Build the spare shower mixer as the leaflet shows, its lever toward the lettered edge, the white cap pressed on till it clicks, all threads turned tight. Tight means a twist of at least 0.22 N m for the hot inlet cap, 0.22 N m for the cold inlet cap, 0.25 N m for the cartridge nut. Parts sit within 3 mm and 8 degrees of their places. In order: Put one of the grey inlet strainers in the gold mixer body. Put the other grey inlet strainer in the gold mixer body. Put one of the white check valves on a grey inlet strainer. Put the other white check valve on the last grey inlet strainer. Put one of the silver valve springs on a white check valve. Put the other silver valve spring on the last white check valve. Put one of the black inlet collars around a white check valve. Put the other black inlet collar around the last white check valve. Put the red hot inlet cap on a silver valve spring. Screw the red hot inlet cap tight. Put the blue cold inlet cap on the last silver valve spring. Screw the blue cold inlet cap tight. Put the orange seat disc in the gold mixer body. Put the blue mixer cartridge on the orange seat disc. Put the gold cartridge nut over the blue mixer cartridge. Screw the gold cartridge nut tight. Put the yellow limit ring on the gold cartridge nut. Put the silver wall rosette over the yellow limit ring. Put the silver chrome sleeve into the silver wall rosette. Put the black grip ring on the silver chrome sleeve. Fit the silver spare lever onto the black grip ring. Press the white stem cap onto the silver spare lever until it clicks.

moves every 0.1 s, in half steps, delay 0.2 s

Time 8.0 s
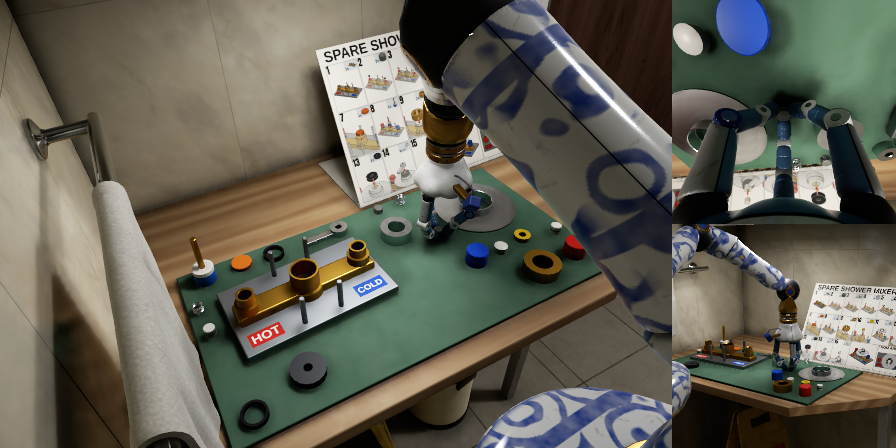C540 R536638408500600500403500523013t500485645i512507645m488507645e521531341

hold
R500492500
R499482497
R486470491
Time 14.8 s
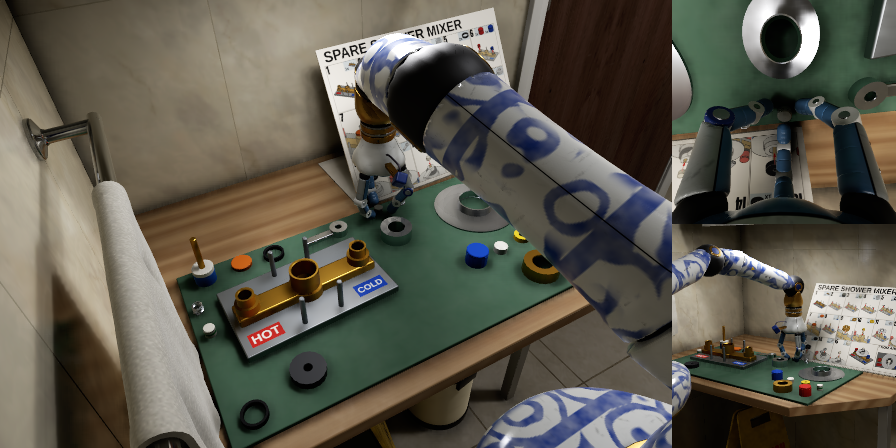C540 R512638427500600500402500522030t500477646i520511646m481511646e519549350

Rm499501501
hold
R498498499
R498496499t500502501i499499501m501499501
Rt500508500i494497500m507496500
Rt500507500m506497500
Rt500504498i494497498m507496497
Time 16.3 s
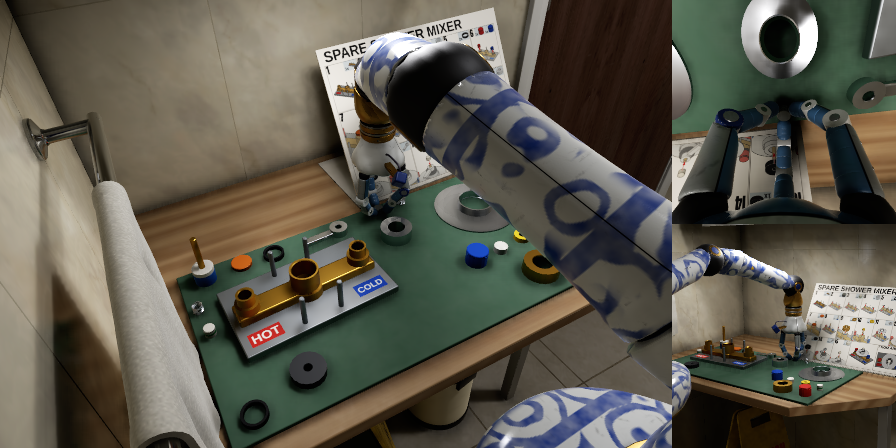C540 R511638426500600500402500522016t500485647i513508647m486508647e519549349

Rm506496497
hold
Ri495497497
R500498500
R500490500
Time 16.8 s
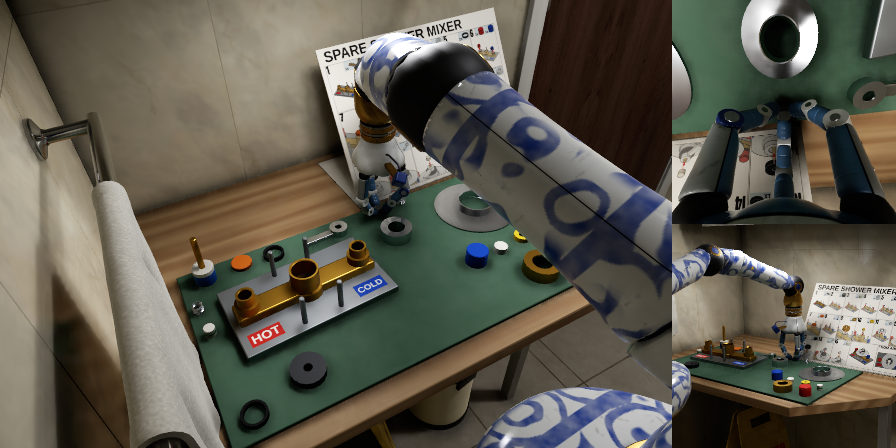C540 R511638427500600500402500522013t500486646i513507646m487507647e519549349

R499478497
R489460486
R474444470e478460467
R453442444e462448444
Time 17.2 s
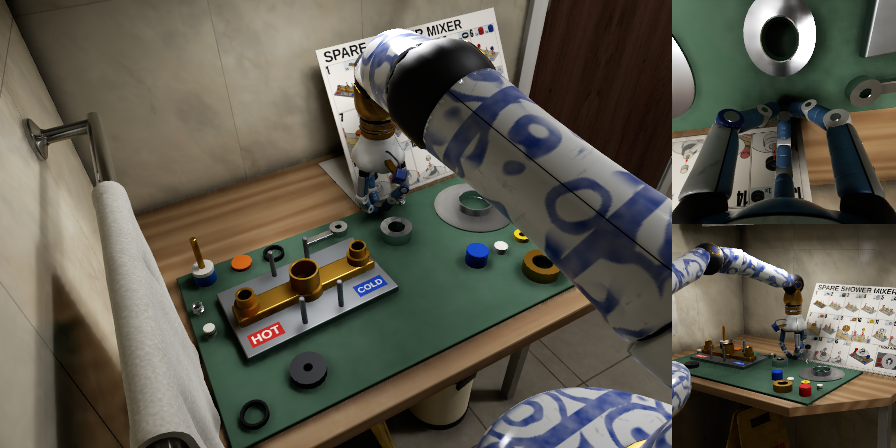C540 R511635426500600500402500522013t500486646i513507646m487507647e519548349

R433448421e456442430
R423458410t500506497i494496497m507495496e456446421
R421468406t500507496i493496496m508494495e458454420
R418474403i492495496m509494495e462462422
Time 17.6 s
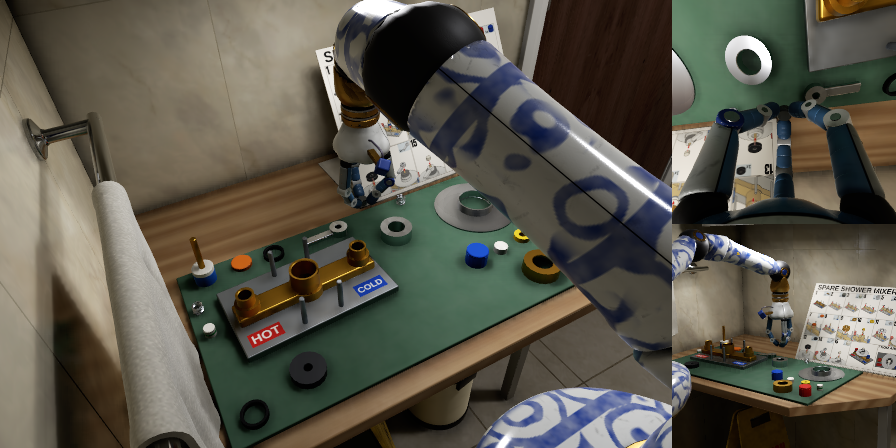C540 R502624415499600501402499522013t500486646i513507646m487507647e512537338

R418478403t500507497e468468423
R420478404i493495496e474474425
R418480403e477478427
R418482403e479484432
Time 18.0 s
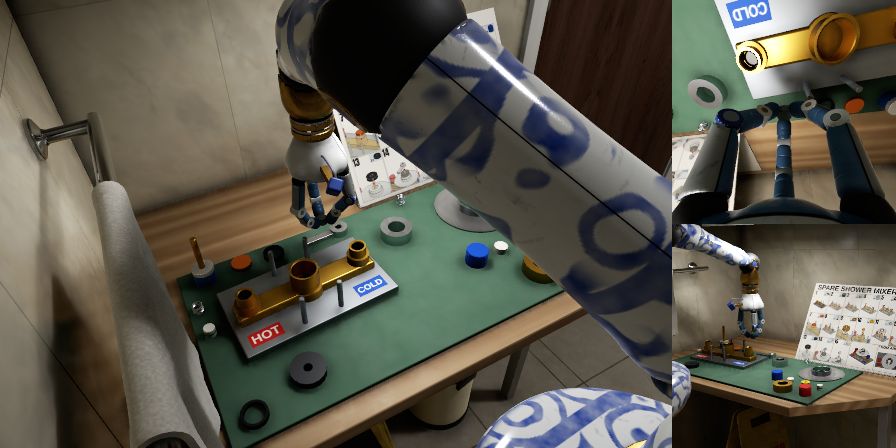C540 R485618395500600501402499522013t500486646i513507646m488507646e504528320

R421488406e482490436
R431500418e483498447
R446514436e482506463
R467524462
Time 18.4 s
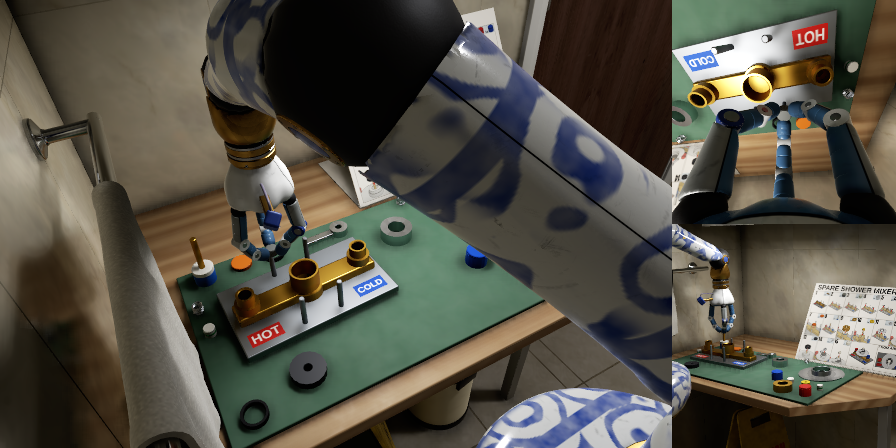C540 R467614374500600501402500522013t500486646i513507646m488507646e500524305

R485526484
R495518496
hold
hold
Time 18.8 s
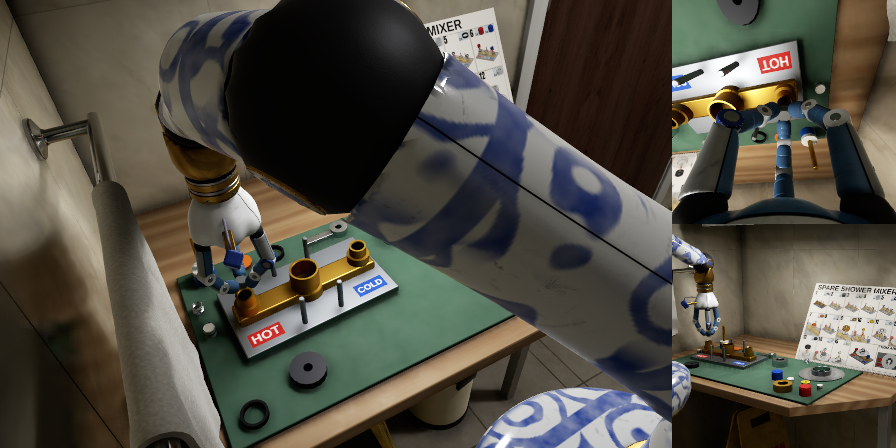C540 R459619365500600501402500522013t500486646i513507646m488507646e497525299

hold
R502500501
R502504501
R502508501
R501508503
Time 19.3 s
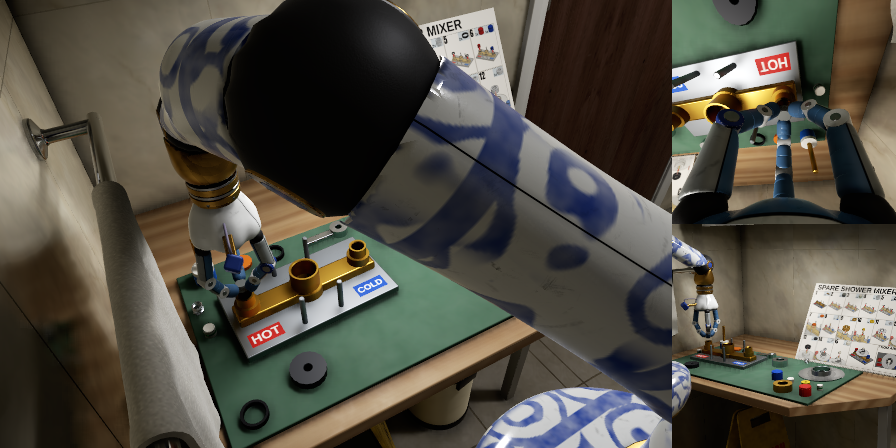C540 R459620365500600500402500522013t500486646i513507646m488507646e497526299

R501508503
R502508501m508494496
R502508501
R500508500
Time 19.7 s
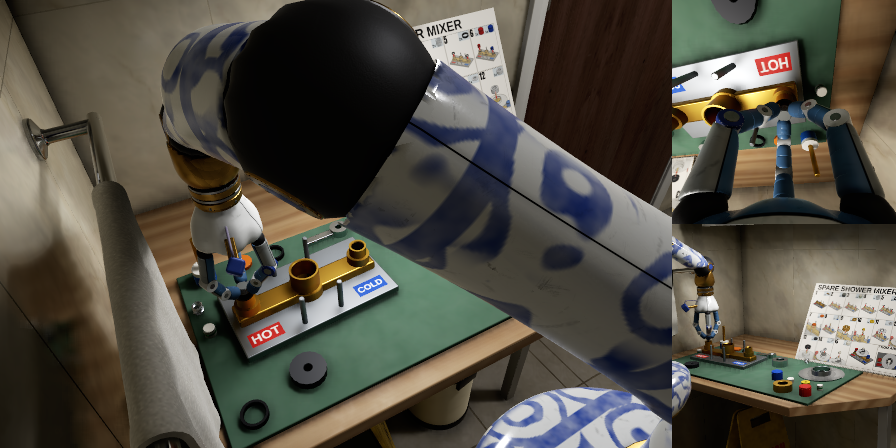C540 R459621365500600500402500522013t500486646i513507646m488507646e496526300

R500506500
hold
hold
hold
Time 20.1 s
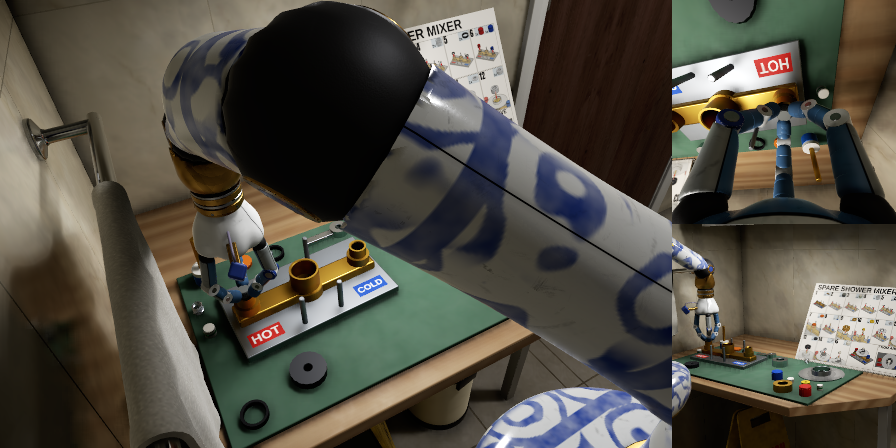C540 R459623365500600500402500522013t500486646i513507646m488507646e496527300

R500498500t500506497i495497497m506495497
R500498500500502500500t500502499i498499499m502498499
R500498500500504500500t500499500i501500500m499500500
R500500500500500500500t500499500i501501500m499501500
Rt500498500i502501500m498501500
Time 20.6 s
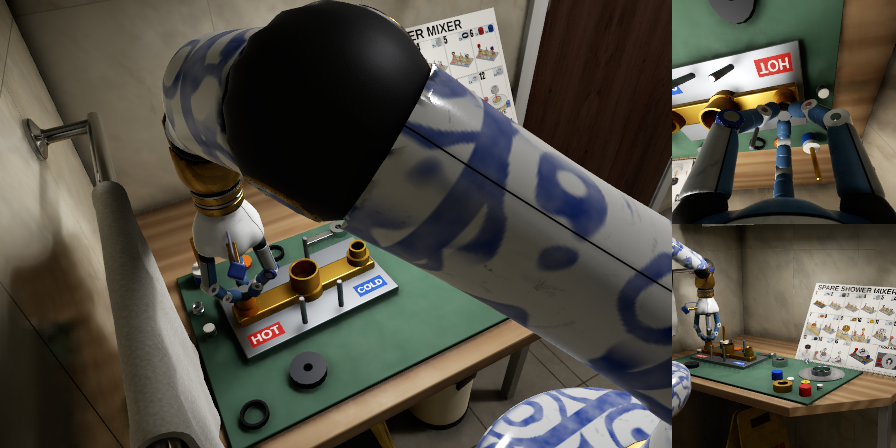C540 R459623365500600500403500523014t500485646i513507646m487507647e496527300

R500500500500498500500t500498500i502501500
Rt500496500i503502500m497502500
Rt500496500m497502500
Rm497502500
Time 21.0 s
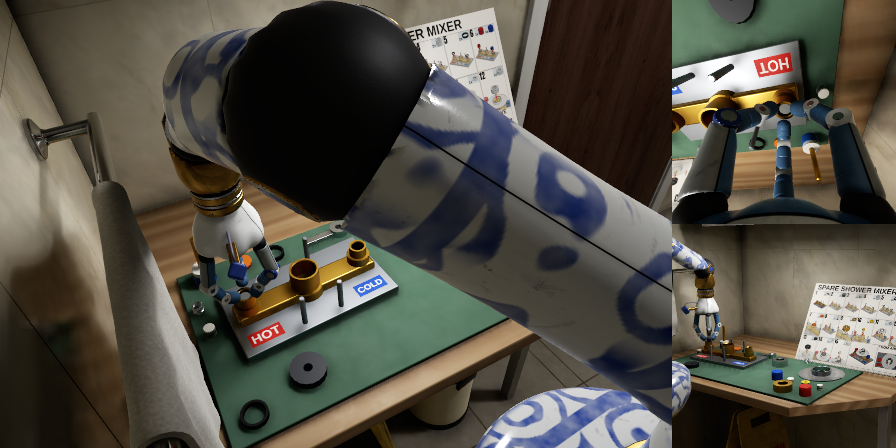C540 R459623365500600500402500522018t500483646i515508646m485508647e496527300

Ri501501501
R500498500
R500488500500496500500
R498476499499488502500t500497500i502501500m498501500
R489474495498466504500
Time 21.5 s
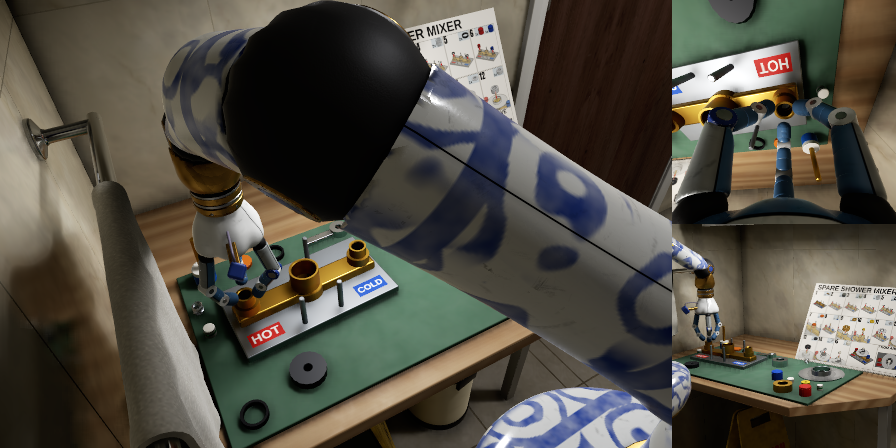C540 R459623365500600500402500522025t500480646i518510646m482510647e496527300

R479478492497444505500t500498500i502501500
R471488491498426508500i501501500e510492511
R469500490500414509500
R469510490501408512500
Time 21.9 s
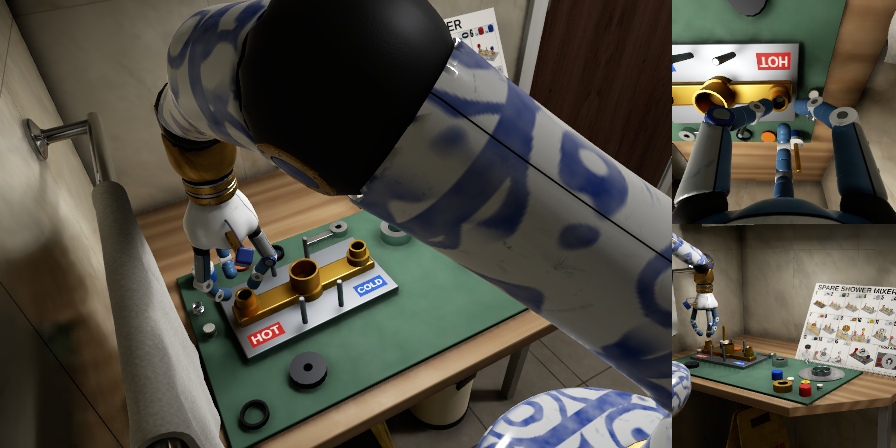C540 R457618364498600499400498498029t500477646i519511647m481511647e499524302

R473512491502408514500
R476516491505408513500e509498522
R476522491505410513500e507504523
R479530492506418514500e505508527
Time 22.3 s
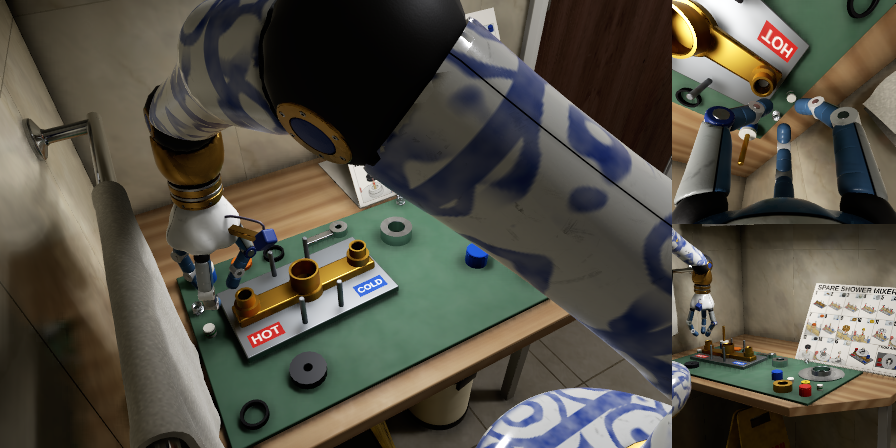C540 R450620362491600496423491437030t500477646i520511647m480511647e501523306

R485536495507430512500
R491534496505456509500
R496528498502480505500
R500514500
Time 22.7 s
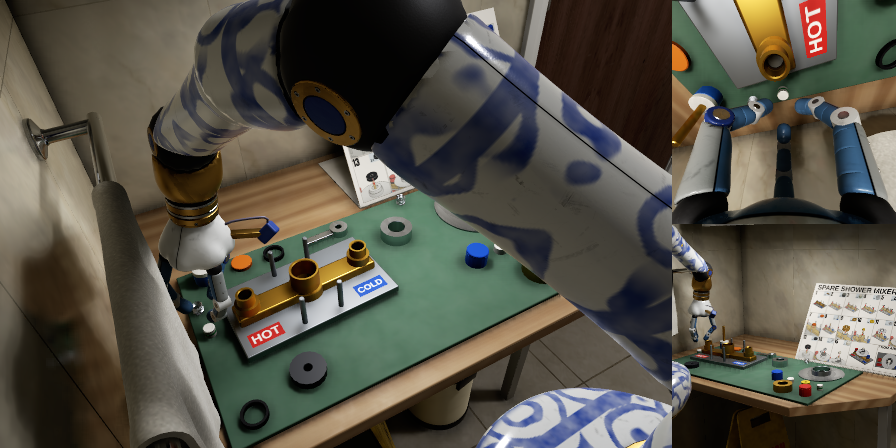C540 R446626360486599493475489404030t500477646i520511647m480511647e502524311

R500504500500498500500
hold
hold
R502508501501498498500
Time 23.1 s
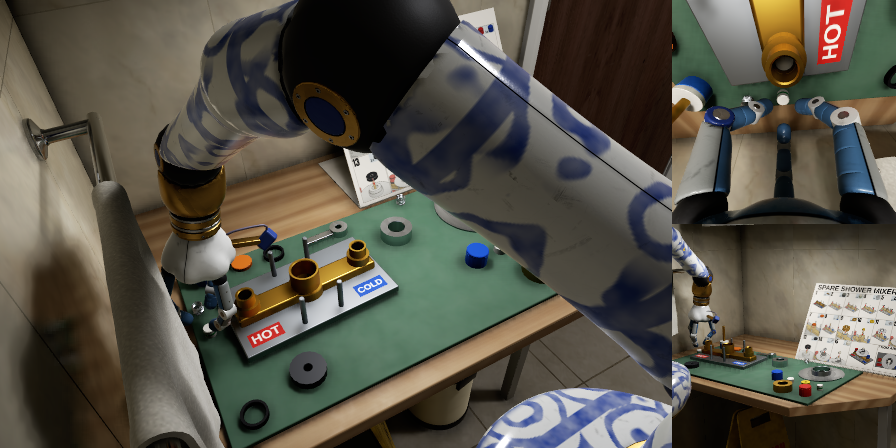C540 R445630360484598492484490402030t500477646i520511647m480511647e502526313

R502518501504496497500
R500526500505494494500
R498528499506494492500
R498524499504496491500
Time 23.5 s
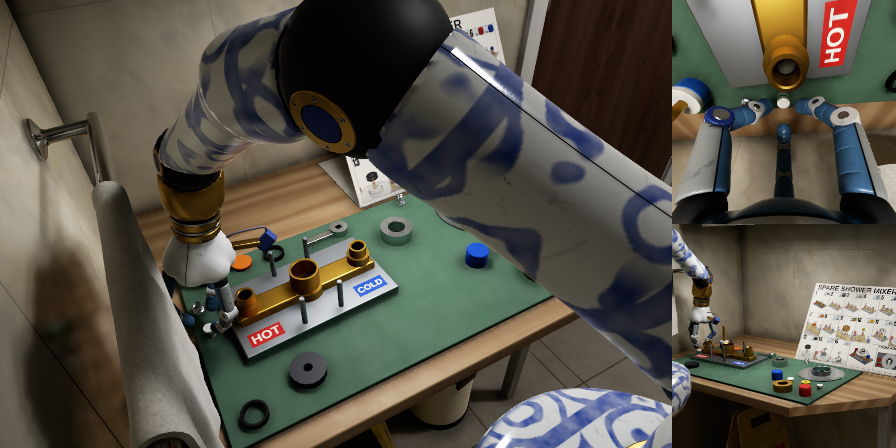C540 R445632360486599493486491401030t500477646i520511647m480511647e501527313

R500518500503498493500
hold
R500502500
hold
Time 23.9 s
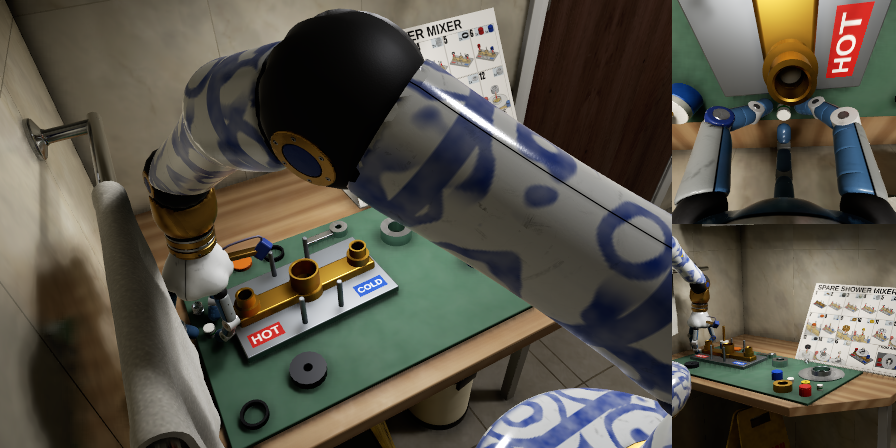C540 R445637360492600496489495401030t500477646i520511647m480511647e498531312

Rt500505500i495497500m505497500
Rt500511500i491495500m509495500
Rt500502499i497498498m504498498
Rt500506498i492495496m509495496
Rt500503500i497498500m504498500
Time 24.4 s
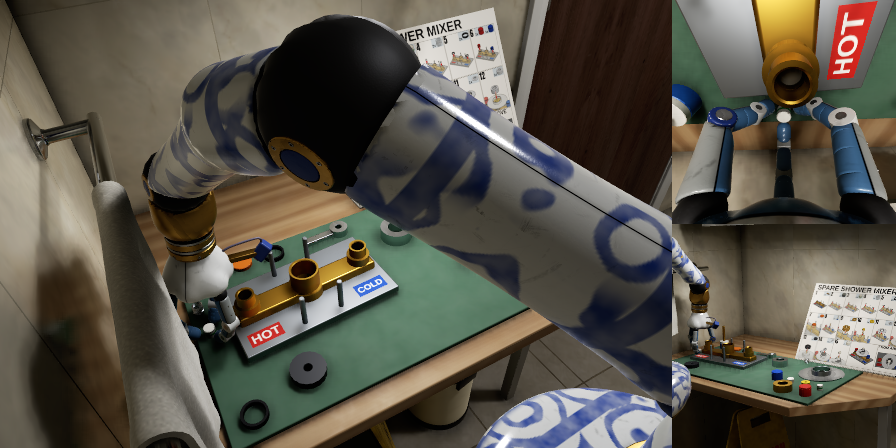C540 R445637360492600496489495401022t500481647i517510647m483509647e497532312

Rt500502500i499499500m502499500
Rt500504499i495497498m505497498
Rt500507496i490495494m510494494
hold
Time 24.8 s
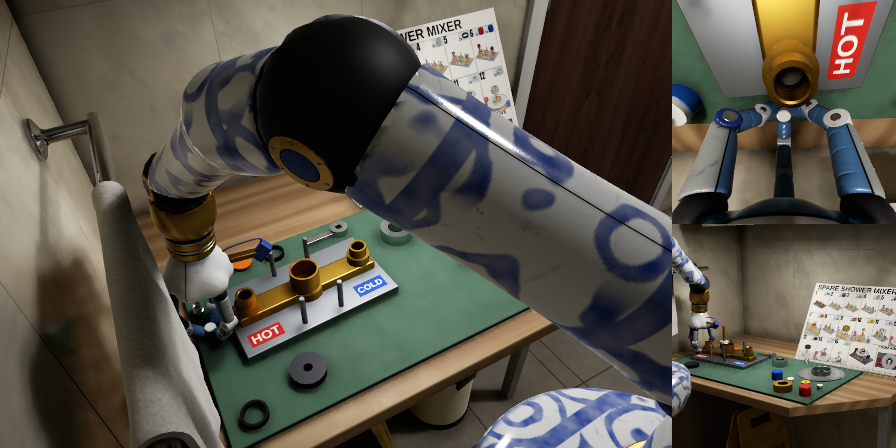C540 R445637360492600496489495401015t500484647i514508646m487508647e497532312

hold
hold
R500490500499500502500
R502478501498500504500
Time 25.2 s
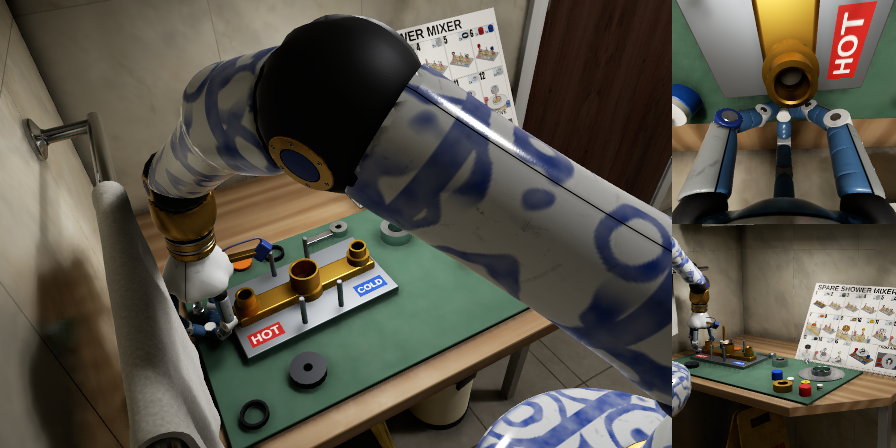C540 R445637360492600496489495401013t500485646i512507645m488507646e497532312

R507456503497500505500
R515436505497500505500e525458494
R534426512501500498500e525454485
R549430517504500491500
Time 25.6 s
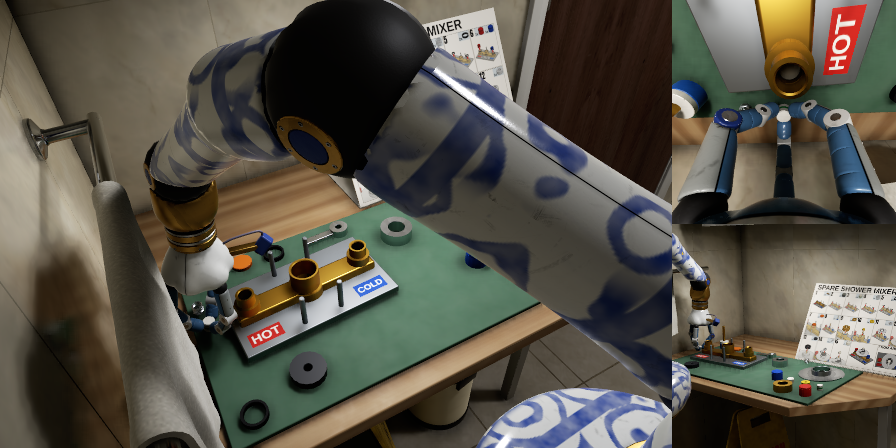C540 R445632360490599495489494401013t500485646i512507645m488507646e500528313

R555450520503500488500
R551474518
R533498514
R514512507501500498500
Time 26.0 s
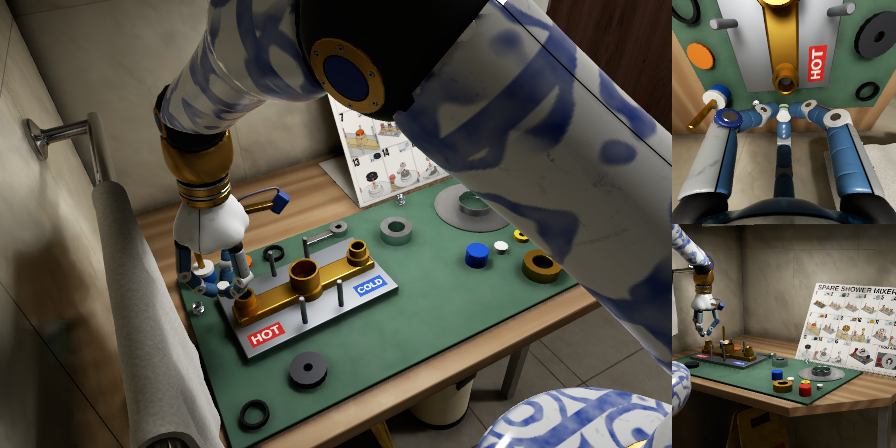C540 R455618363493600497489496401013t500485646i512507645m488507646e505519310

R504512502
R501504498
hold
hold
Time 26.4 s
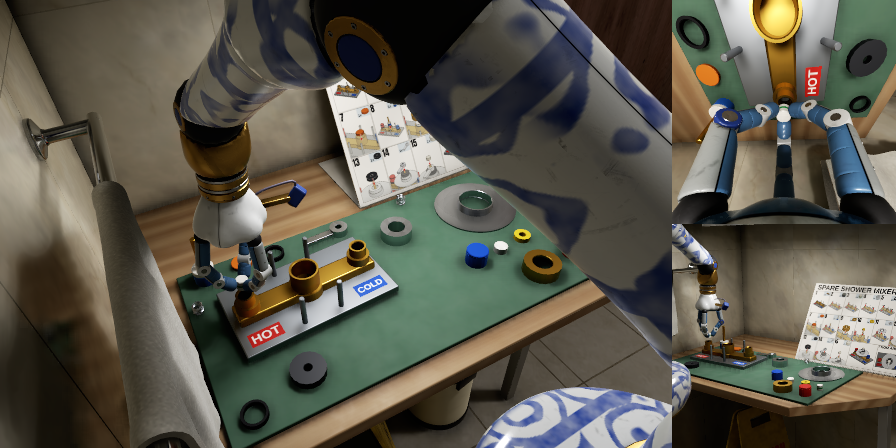C540 R459619365494600497489496401013t500485646i512507645m488507646e507518311

R500500500
R500502500
R500506500
R501508498
R501508498
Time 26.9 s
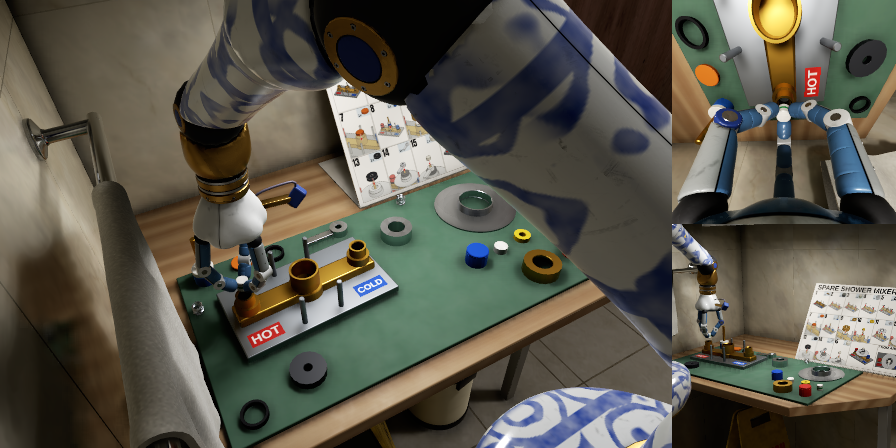C540 R459620365495600497489497401013t500485646i512507645m488507646e507518311

R501508498
R500508500
R500508500
R500508500t500505498i494496497m507496496
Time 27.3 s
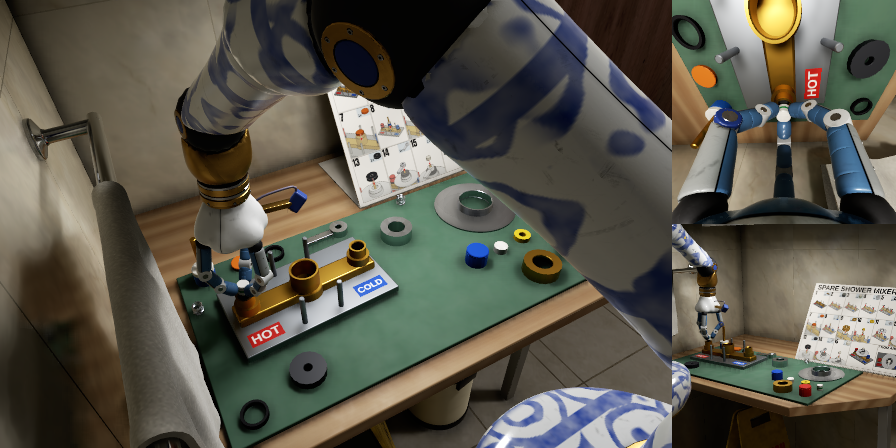C540 R459621365495600497489497401013t500485646i512507645m488507646e506518311

R500504500500502500500t500502499i498499499m502499499
R500502500500504500500t500499500i501500500m499500500
R500500500500502500500t500499500i501501500m499501500
R502500501500498500500t500498500i501501500m498501500
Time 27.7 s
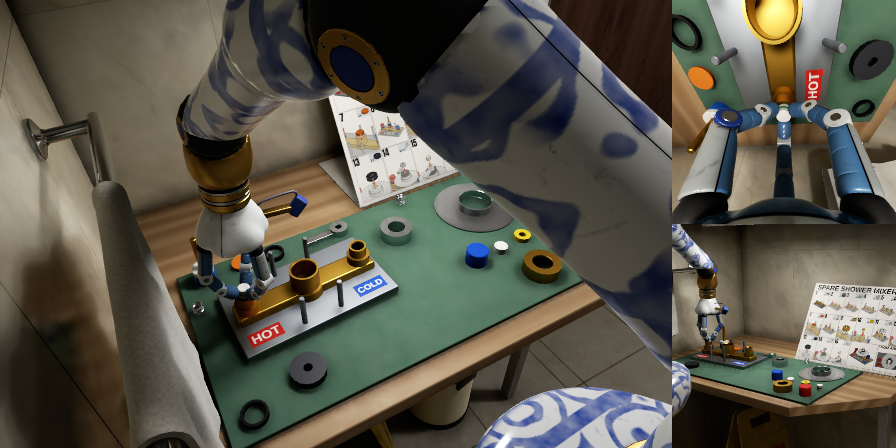C540 R459623365495600497488497401013t500485646i513507645m488507646e506519311

Rt500498500i502501500m498501500
R500498500500498500500t500497500i502501500m498501500
Rm497502500
Rt500498500i502501500m497502500
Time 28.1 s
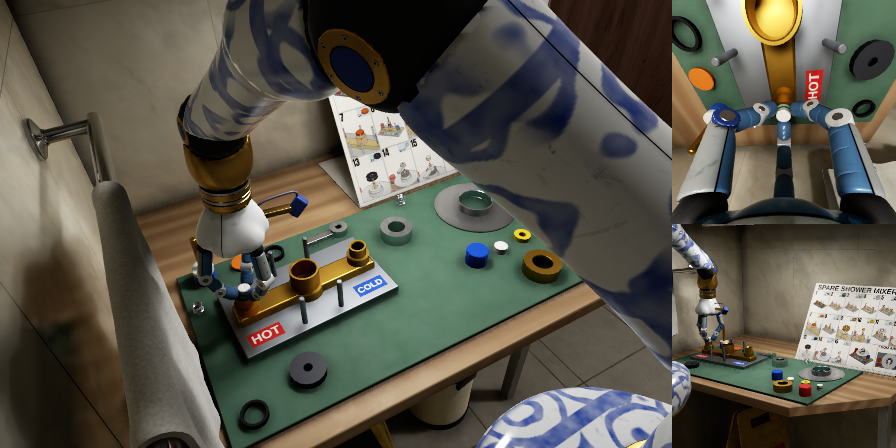C540 R459623365495600497488497401017t500483646i514508646m487508646e506519311

R503498499i502501501
R504488500i502501501m498501501
R510476503t500497501i503502501m497502501
R531470510500504500500t500497500e516480494
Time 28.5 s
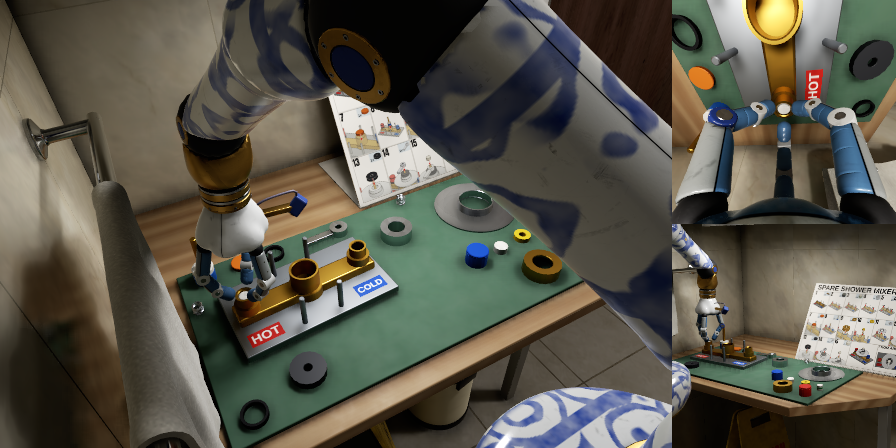C540 R459623365495600497489497401023t500480646i517509646m483510646e506519311

R557472521500506500500m498501500e526474497
R585482527500512500500t500499500
R603494534499520497500
R612502536497528496500
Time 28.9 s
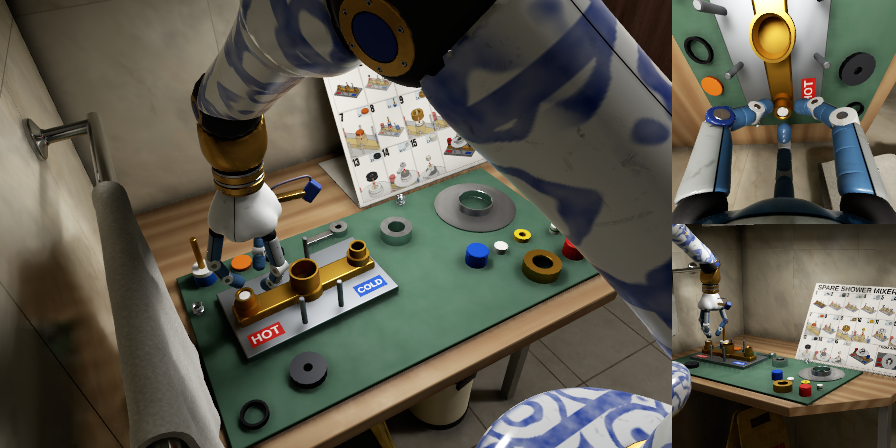C540 R466617367494600497486497401029t500477646i519511647m481512647e510515310

R613506537497534496500e531484515
R613508537499540497500e526488515
R613508537500544496500e524492518
R613508537498548495500e523494522
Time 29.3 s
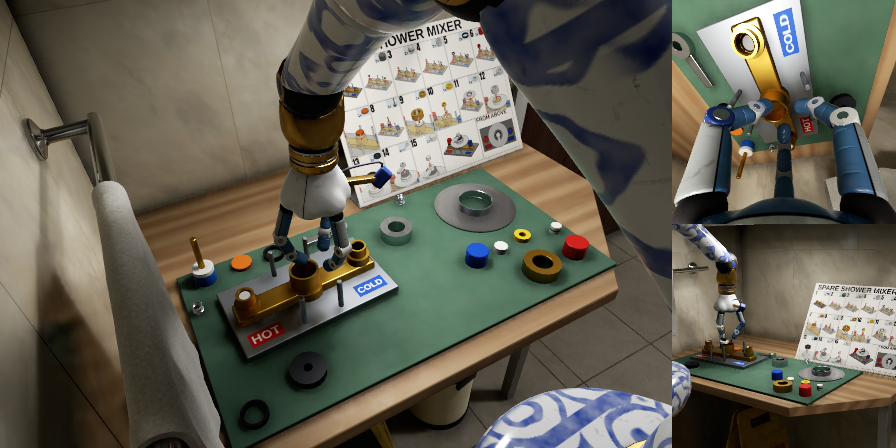C540 R489617374495600497467496406030t500477647i519511647m480512647e518509314

R613508537498550495500e521500526
R613508537499552497500e520502527
R613508537499552497500e519506529
R614508535500552496500e519510534
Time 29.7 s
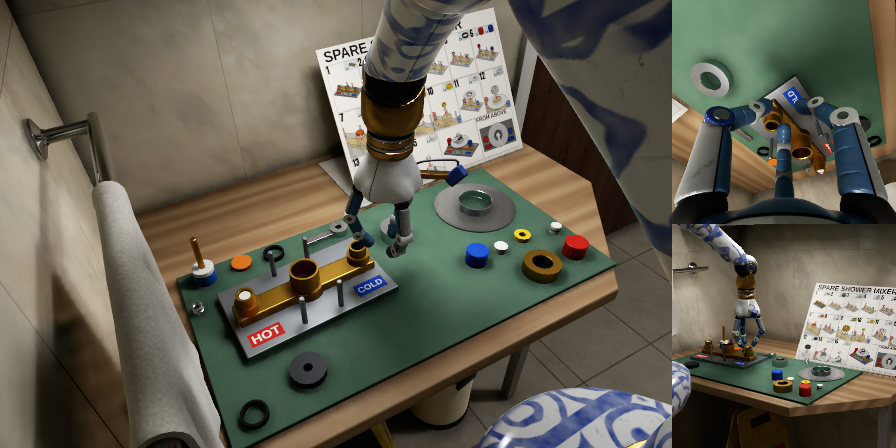C540 R513619382496600498436496423030t500477647i519511647m480512647e524508319

R613508537500550496500e519512538
R613508537500548496500e522516542
R613508537502546496500e526520543
R614508535501542498500e529522545
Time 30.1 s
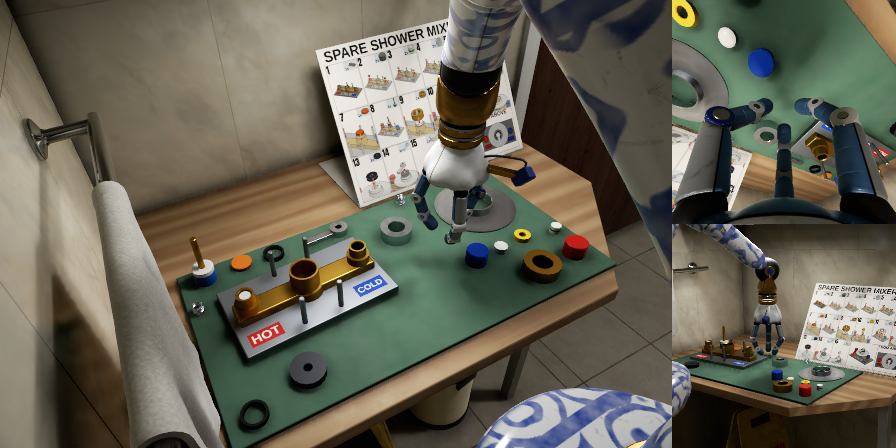C540 R538621390498600499412497453030t500477647i519511647m480512647e528510326

R612508534501538498500e534524550
R613508537501530498500e540526550
R610510535501524498500e545530550
R596516531501516498500
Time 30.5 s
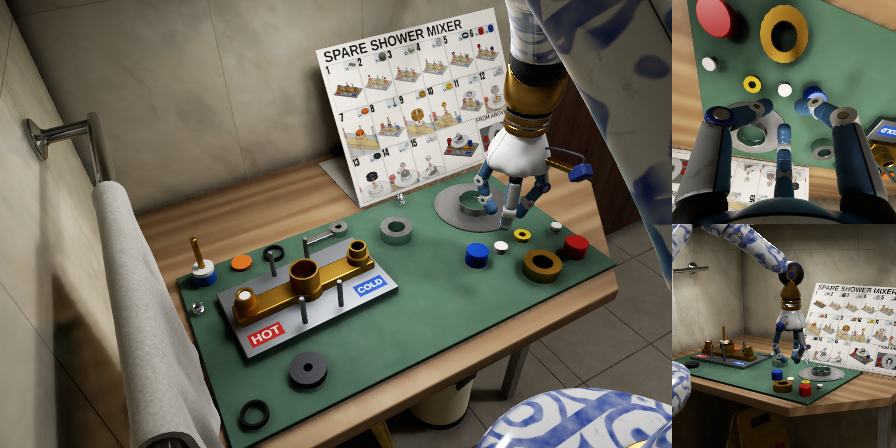C540 R562623398499600499401499483030t500477647i519511647m480512647e535515337

R574522522501508498500
R543524512503504499500
R517522506
R505514503
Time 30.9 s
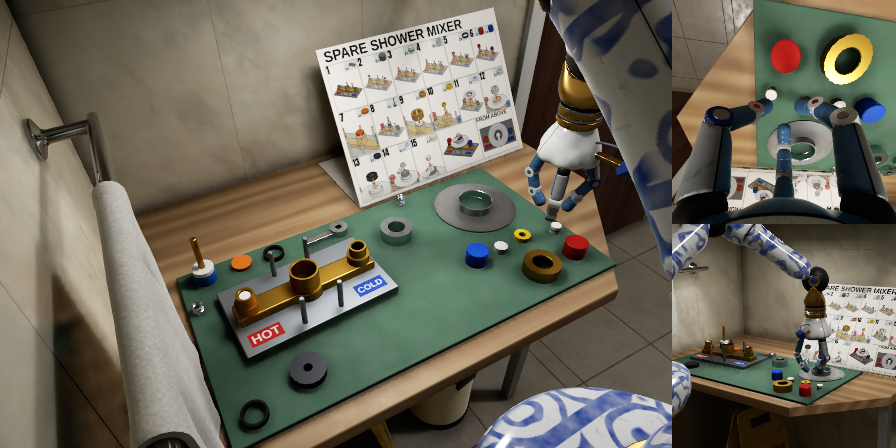C540 R583626405499600499400499496030t500477647i519511647m480512647e544521347

hold
hold
hold
hold
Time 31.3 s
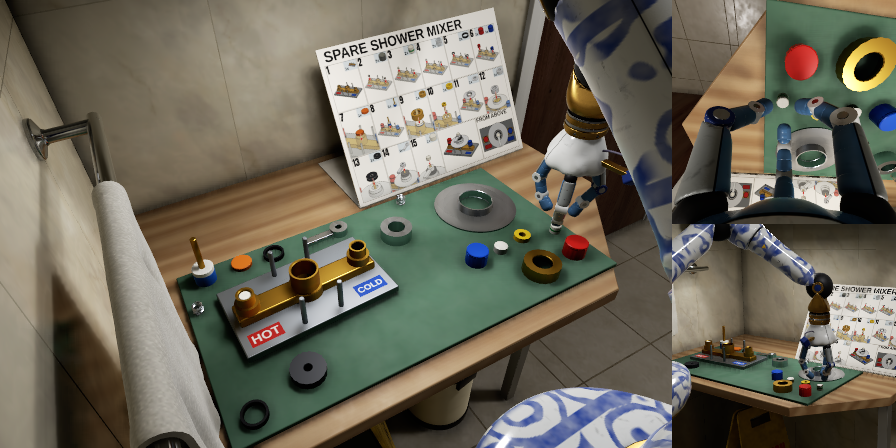C540 R585629405500600500400500497030t500477647i519511647m480512647e546523349

R500508500
R503516499
R504526500
R503532499
R500526500
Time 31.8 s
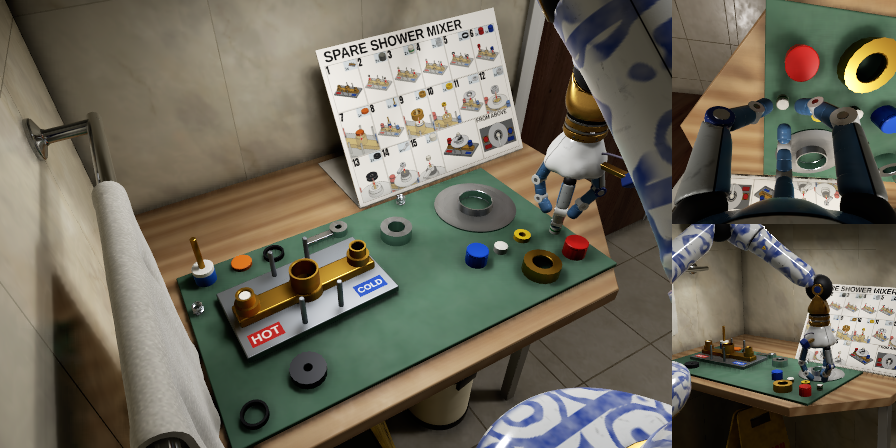C540 R585631405500600500400500497030t500477647i519511647m480512647e546524349

R500516500
hold
R500502500
R500500500
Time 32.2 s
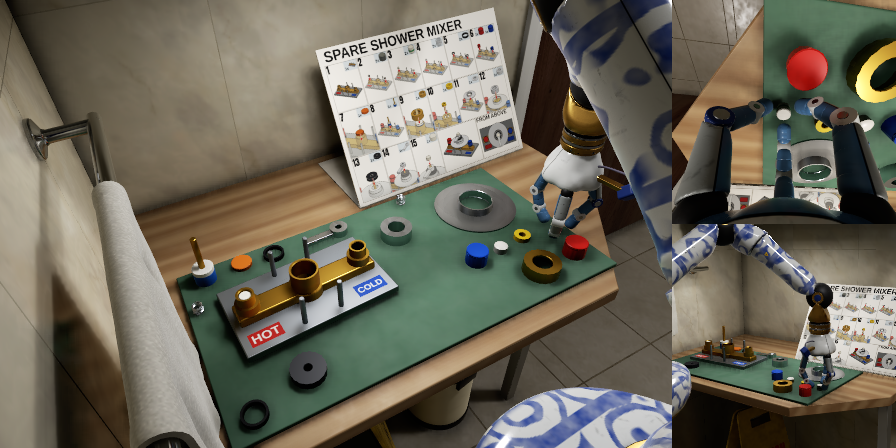C540 R586636405500600500400500497030t500477647i519511647m480512647e547526352

Rt500506500i495497500m505497500
Rt500511500i491495500m509494500
Rt500503499i496497499m504497499
Rt500501500i498499500m501499500
Rt500501500i499499500m501500500
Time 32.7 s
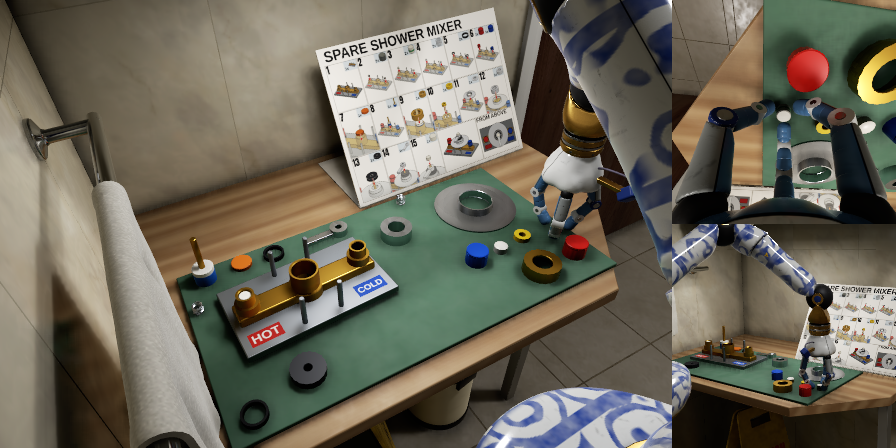C540 R586637405500600500400500497025t500479647i518510647m482511647e547527352

Rt500506499i494497498m505497498
Rt500509497i490495495m510495495
Rt500509496i488493494m512493494
hold
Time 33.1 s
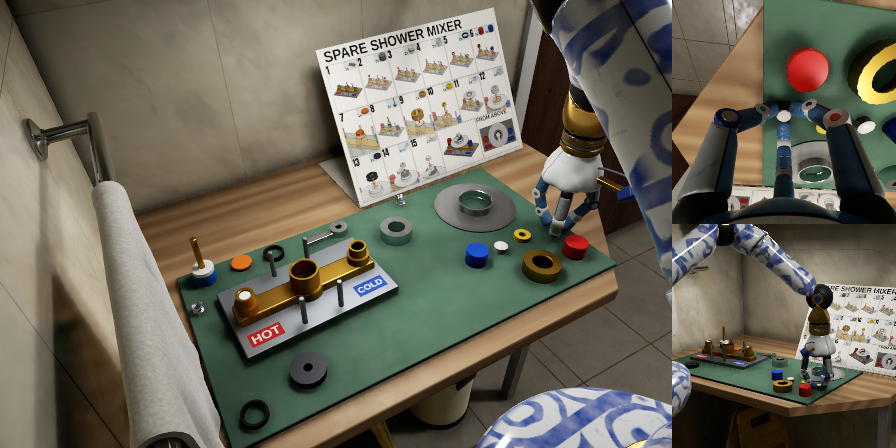C540 R586637405500600500400500497015t500485647i513508647m486508647e547527352

hold
R500492500i490494494e492502498
R496482498
R478474494
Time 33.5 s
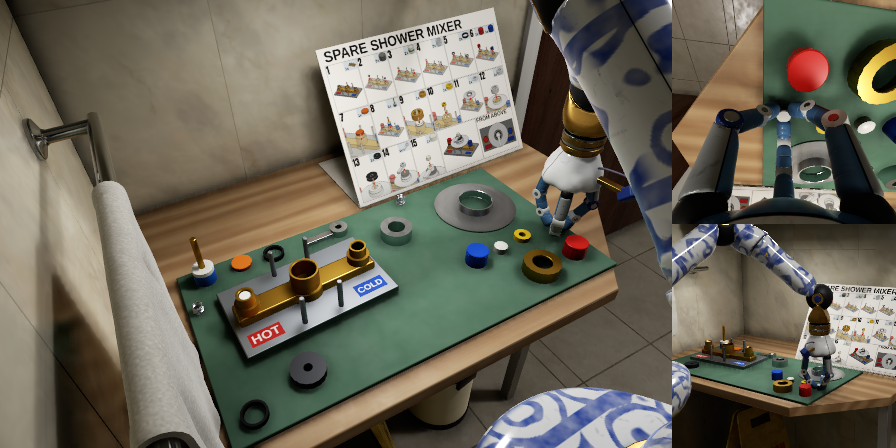C540 R586637405500600500400500497012t500486646i512507646m487507646e547527352

R458468491
R429468486
R405470481
R391474477e438476453
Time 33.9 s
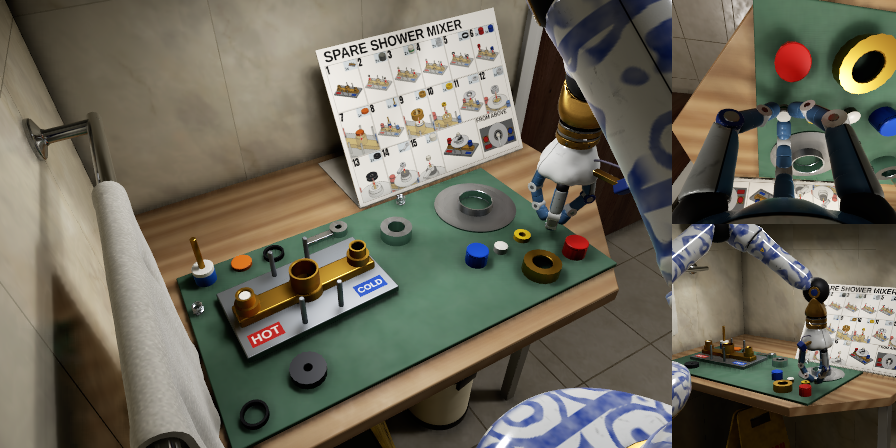C540 R581632404500600501400500497012t500486646i512507646m487507646e543523348

R388476475
R385478476
R387478477
R388478475e452492452
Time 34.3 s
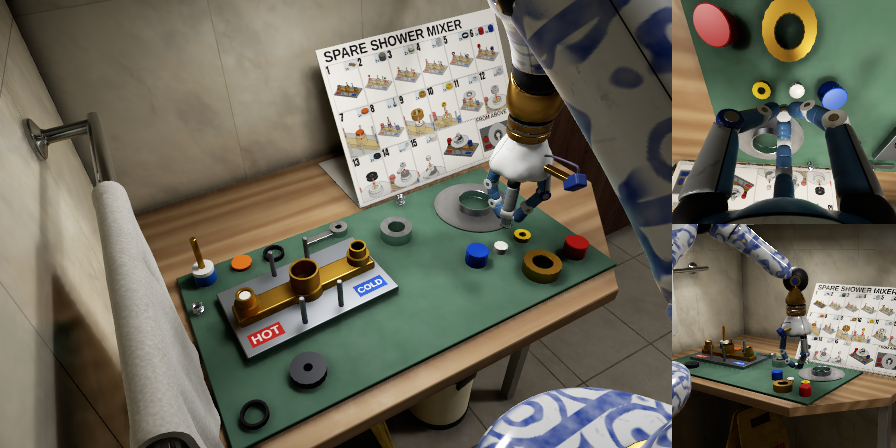C540 R559626400500600501400500497012t500486646i512507646m487507646e532517338

R390478476e452496452
R387478477e457498455
R387478477e463500458
R390478476e466502459
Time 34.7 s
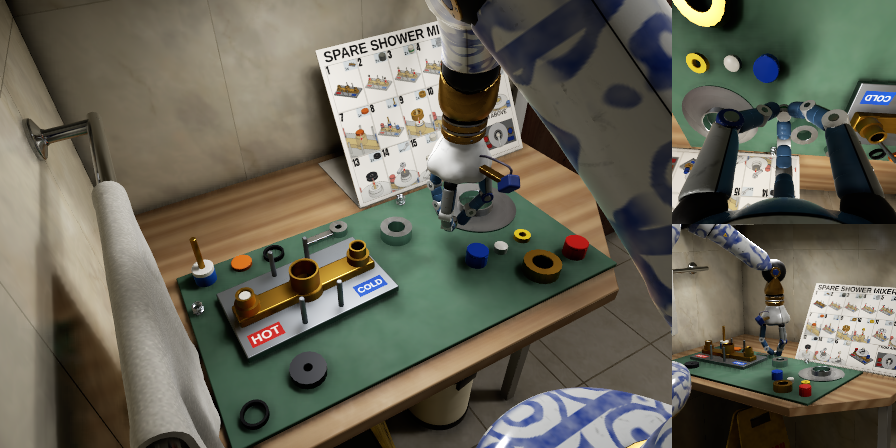C540 R538622395500600501400500497012t500486646i512507646m487507646e521515327

R392480475e466506464
R408490480
R427502485
R458514491
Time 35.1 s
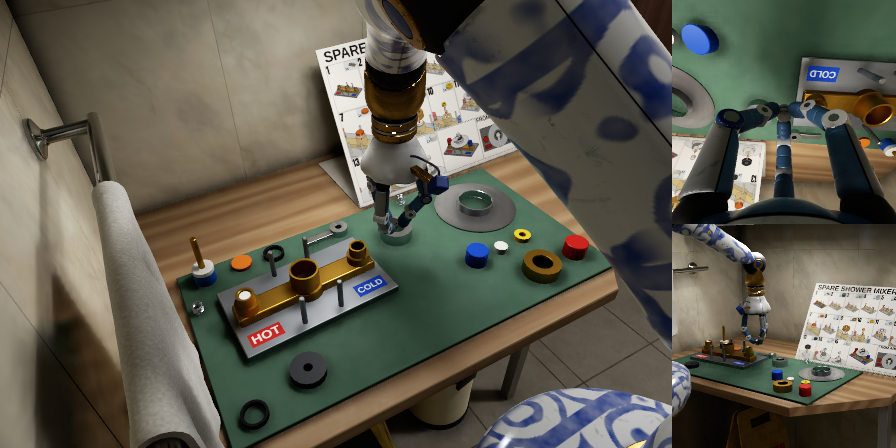C540 R511617389500600501400500497012t500486646i512507646m487507646e513515317

R482518496
R496512498
R500504500
hold
